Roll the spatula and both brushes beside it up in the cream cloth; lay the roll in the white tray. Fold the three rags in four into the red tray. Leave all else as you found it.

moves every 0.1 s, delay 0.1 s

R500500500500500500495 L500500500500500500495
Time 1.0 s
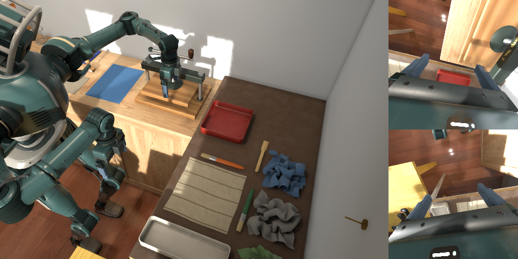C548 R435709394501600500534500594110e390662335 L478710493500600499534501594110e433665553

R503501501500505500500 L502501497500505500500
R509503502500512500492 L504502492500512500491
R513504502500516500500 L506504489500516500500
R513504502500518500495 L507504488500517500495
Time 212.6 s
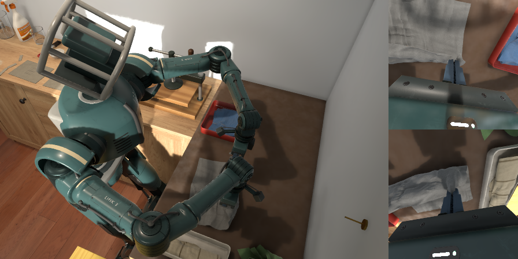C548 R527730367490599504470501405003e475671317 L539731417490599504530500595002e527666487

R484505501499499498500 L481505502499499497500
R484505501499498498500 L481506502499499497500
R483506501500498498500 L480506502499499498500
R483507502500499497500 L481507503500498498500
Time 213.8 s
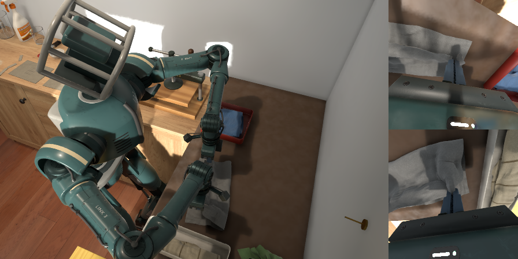C548 R505742370502600500477500403003e466674306 L514743420503600500523500597002e526670492

R487513502500498497500 L487513502499498497500
R488514501500498497500 L488514501499499497500
R490514501499499498500 L490514501499499497500
R492514501499499498500 L492514501499498498500
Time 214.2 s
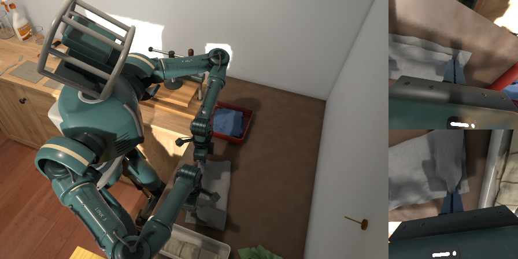C548 R501747370506600499479500402003e464677305 L509748421507600499521500598002e526673491

R494512502500498498500 L494513501499498498500
R496508501500499498500 L497508501
L499502500
hold
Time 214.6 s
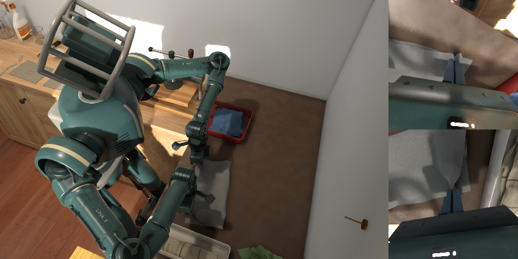C548 R499751371509600499481500402003e464679305 L508752421508600498519500598002e526676490

hold
L500500500
hold
R498500500 L498502500
R497500499500500500507 L498502501501500500510
R498500497 L500501503501500500508
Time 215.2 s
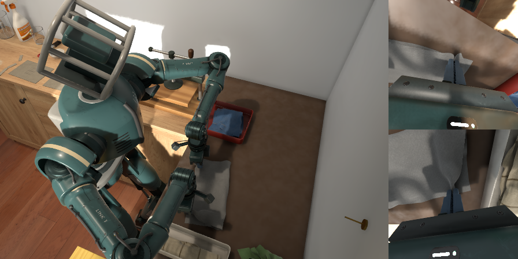C548 R498751370509600499481500402008e463679304 L507752421508600498519500598003e526676490

R499500496500500500512 L501500505500500500517
R499500496 L501500505
R499500495500500500512 L501500505500500500516
R500500495 L501500505
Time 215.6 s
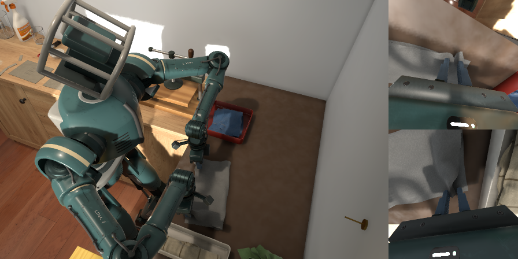C548 R498751368509600499481500402030e462679303 L508752423508600499519500598030e525676492

R500500496500500500511 L501500504500500500511
R499500496 L501500504
R499500496 L501500504
L500500502
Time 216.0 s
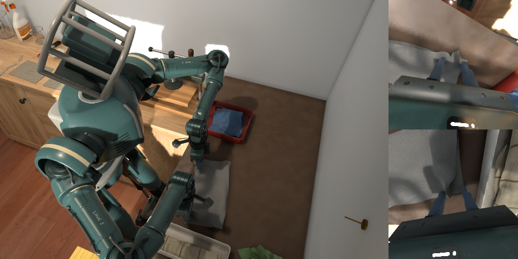C548 R498751367509600499481500402040e460679302 L508752425508600498519500598040e525676494

Le501495499
hold
hold
hold
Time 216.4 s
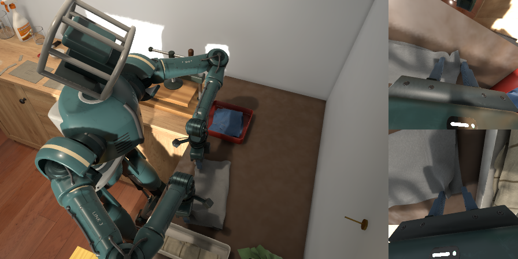C548 R498751367509600499481500402040e460679302 L508752425508600498519500598040e525675494

R500500503500500502491 L500500498500500501493
R501500506500500503482 L500499496501500503486
R501499506501500504500 L500499496501500504500
R501499506501500504487 L500499496500500504491
